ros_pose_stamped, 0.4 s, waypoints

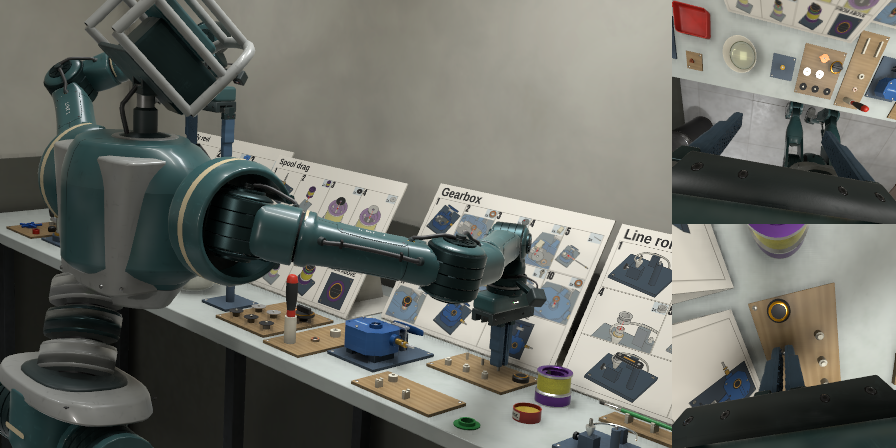R 562 -293 829, 0 0 -100, -100 -2 0, 5. L 330 276 1131, 0 0 -100, 0 -100 0, 110. Base. Camera -811 -1435 1416, 64 74 -20, 76 -64 5
right_pose: {position: {x: 0.5622, y: -0.2928, z: 0.8290}, orientation: {x: -0.715, y: 0.699, z: -0.001, w: 0.003}}
right_gripper: {position: 0.0052}
left_pose: {position: {x: 0.3304, y: 0.2758, z: 1.1312}, orientation: {x: 1.000, y: 0.000, z: 0.000, w: 0.000}}
left_gripper: {position: 0.1100}
base: {forward: 0.0000, left: 0.0000, turn_left: 0.000}

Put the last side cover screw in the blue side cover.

right_pose: {position: {x: 0.5559, y: -0.2832, z: 0.8622}, orientation: {x: -0.715, y: 0.699, z: -0.001, w: 0.004}}
right_gripper: {position: 0.0065}
